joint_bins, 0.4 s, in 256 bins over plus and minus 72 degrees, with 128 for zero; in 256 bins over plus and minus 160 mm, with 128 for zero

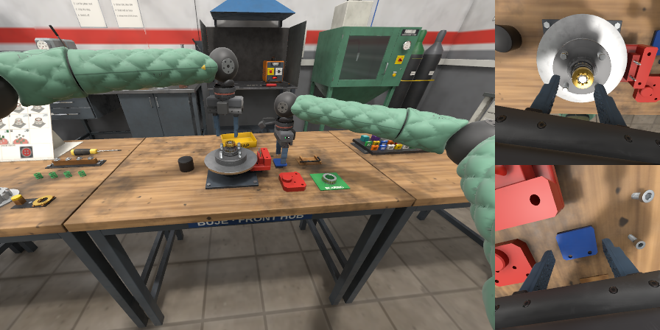R joints 97 46 -91 101 96 -93 -34, 798 -217 43, 0 0 -100, 100 -1 0, 72. L joints 112 27 -96 97 -71 91 -123, 755 0 171, 1 1 -100, -22 -98 -1, 52. Torso joints 478. Base. Head -6 31. Camera 153 -12 409, 85 -9 -53, -10 -99 0

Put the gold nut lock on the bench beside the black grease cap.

128 128 128 128 128 128 128 167 127 127 128 128 128 127 128 122 128 128 128 128 128 128
